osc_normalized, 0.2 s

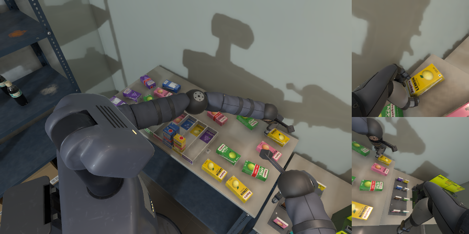R 543 -142 207, 0 0 -100, 99 11 0, 72, tips 15 -12 123, 16 105 124, 6 44 74, -10 40 66, -21 39 60. L 784 158 28, 0 0 -100, -96 -28 0, 32, tips 15 -14 124, 15 -79 126, 6 -43 74, -10 -41 66, -21 -39 59. Camera 120 -241 877, 24 59 -77, 92 -39 -1

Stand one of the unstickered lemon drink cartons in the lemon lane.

[0.000, 0.000, 0.000, 0.000, 0.000, 0.000, -0.49, 0.000, 0.000, 0.000, 0.000, 0.000, 0.000, 0.000, 0.000, 0.000, 0.000, 0.000, 0.000, 0.000, 0.000, 0.000, 0.001, -0.002, -0.024, 0.000, 0.000, 0.000, 0.45, 0.000, -0.018, 0.000, 0.003, 0.028, 0.000, 0.000, 0.000, 0.000, 0.000, 0.000, 0.000, 0.000, 0.000, 0.000]
